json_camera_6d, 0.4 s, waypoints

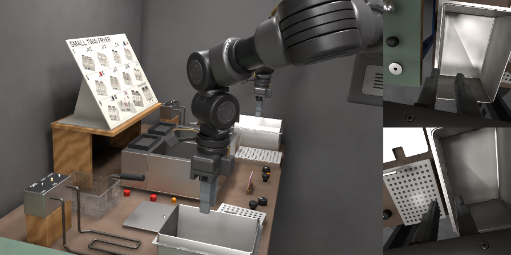R 289 -60 1734, -6 95 29, 27 -26 93, 24. L 34 161 843, -6 96 29, 38 -25 89, 24. Base. Camera 1378, 6 -96 -29
{"right": {"position": [0.289, -0.060, 1.734], "rotation": [-0.961, -0.138, 0.240, 0.269, -0.263, 0.926], "gripper": 0.024}, "left": {"position": [0.034, 0.161, 0.843], "rotation": [-0.923, -0.160, 0.351, 0.382, -0.247, 0.891], "gripper": 0.024}, "base": [0.000, 0.000, 0.000]}

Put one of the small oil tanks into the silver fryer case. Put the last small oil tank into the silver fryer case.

{"right": {"position": [0.288, -0.060, 1.735], "rotation": [-0.961, -0.137, 0.241, 0.270, -0.262, 0.927], "gripper": 0.024}, "left": {"position": [0.030, 0.195, 0.834], "rotation": [-0.961, -0.135, 0.243, 0.271, -0.258, 0.928], "gripper": 0.024}, "base": [0.000, 0.000, 0.000]}
